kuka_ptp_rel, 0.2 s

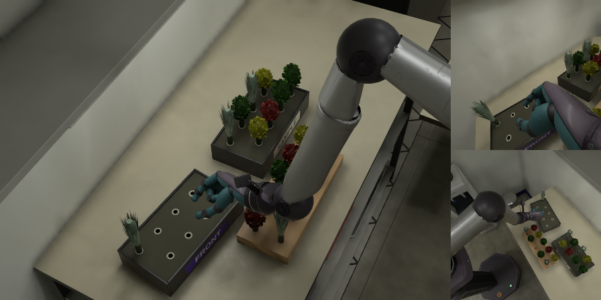R joints 5 72 16 96 17 -51 46, 680 75 173, 64 48 -60, 58 -81 -3, 17, tips 15 24 124, 15 70 126, 7 43 74, -10 40 66, -22 39 59. Torso joints 891. Base. Camera 282 682 1257, 29 -55 -78, -91 -40 -6

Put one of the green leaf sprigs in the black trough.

PTP_REL {A1 2.17, A2 -3.07, A3 -0.26, A4 8.73, A5 -0.12, A6 -6.09, A7 2.29}
GRIP(17.2)
